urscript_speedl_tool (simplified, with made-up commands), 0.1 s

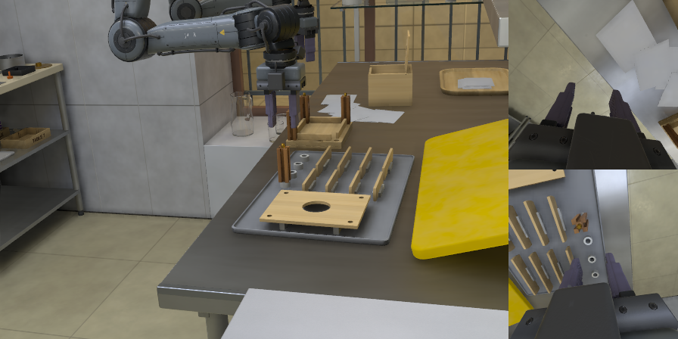R 36 388 1361, 0 100 0, -95 0 31, 39. L 135 382 2065, 0 100 0, 40 0 -92, 56. Base. Camera 523, -2 34 94, 100 7 0

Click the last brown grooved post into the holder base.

right: speedl(in_tool([0.146, -0.031, 0.023, 0.00, 0.00, 0.00]), a=5)
right: rq_move(149)
left: speedl(in_tool([0.000, 0.000, 0.000, 0.00, 0.00, 0.00]), a=5)
left: rq_move(103)
set_base([0.000, 0.000, 0.00])
